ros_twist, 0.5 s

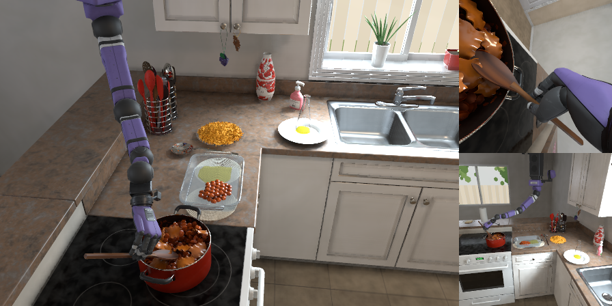R -437 -651 177, -61 2 -80, -7 -100 3, 5, tips 16 37 121, 22 57 122, 5 57 123, -12 57 118, -28 55 107. Base. Camera -849 -1340 1032, 63 54 -55, 64 -76 0

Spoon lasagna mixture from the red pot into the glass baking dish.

twist: {linear: {x: 0.017, y: -0.002, z: -0.017}, angular: {x: -0.04, y: -0.02, z: 0.00}}
gripper: {position: 0.000}
thumb: {thumb_x: 0.000, thumb_y: 0.000, thumb_z: 0.000}
index: {index_x: 0.000, index_y: 0.000, index_z: 0.000}
middle: {middle_x: 0.000, middle_y: 0.000, middle_z: 0.000}
ring: {ring_x: 0.000, ring_y: 0.000, ring_z: 0.000}
little: {little_x: 0.000, little_y: 0.000, little_z: 0.000}
cmd_vel: {linear: {x: 0.000, y: 0.000}, angular: {z: 0.000}}
